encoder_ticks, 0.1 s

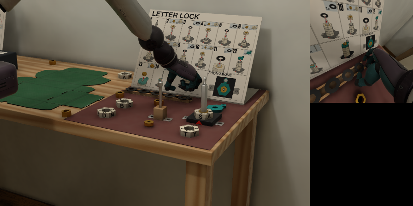R joints 47 56 7 85 26 -1 -5, 566 -403 34, 27 16 -95, 51 -86 0, 28, tips 16 17 107, 16 76 108, 6 44 74, -10 40 66, -21 39 60. Torso joints 745. Base. Camera -751 -866 465, 87 37 -32, 39 -92 1
2580,2683,2125,3010,2340,2041,1986,28,16,17,107,16,76,108,6,44,74,-10,40,66,-21,39,60,745,0,0,2048

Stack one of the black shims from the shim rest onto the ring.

2581,2720,2129,2980,2336,2034,1983,28,16,17,107,16,76,108,6,44,74,-10,41,65,-21,39,60,745,0,0,2048
